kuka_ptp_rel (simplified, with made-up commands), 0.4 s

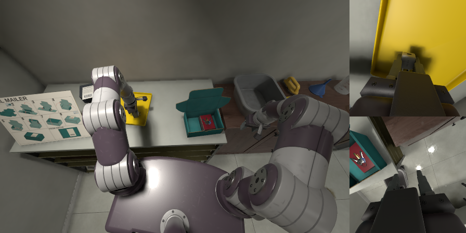R joints 24 -7 77 74 6 29 -27, 396 -327 1002, 15 -1 -99, -5 -100 0, 48. L joints 21 53 29 72 0 25 85, 470 350 869, 1 1 -100, 96 28 1, 32. Torso joints 814. Base. Head 9 59. Camera 10 11 1675, 51 8 -86, 15 -99 0

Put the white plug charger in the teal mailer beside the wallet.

R: PTP_REL {A1 0.09, A2 -0.12, A3 0.05, A4 0.10, A5 0.08, A6 -0.04, A7 -0.17}
L: PTP_REL {A1 -1.12, A2 -7.33, A3 0.68, A4 5.48, A5 0.00, A6 1.21, A7 -2.88}
L: GRIP(24.7)
